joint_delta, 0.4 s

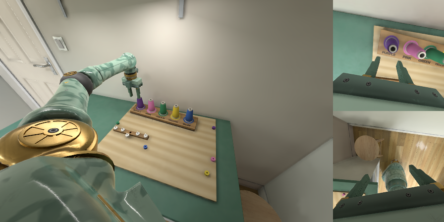R joints 105 74 -87 125 -124 119 -128, 388 -326 220, -1 0 -100, -65 -76 1, 110. L joints 76 80 -64 60 120 -109 41, 417 675 151, 1 1 -100, 44 -90 -1, 46. Torso joints 300. Base. Head 48 39. Camera 139 64 546, 52 58 -63, 74 -67 0

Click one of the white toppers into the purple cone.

R502500501501500502500500 L434694439754548630513500 B500500500 E499500
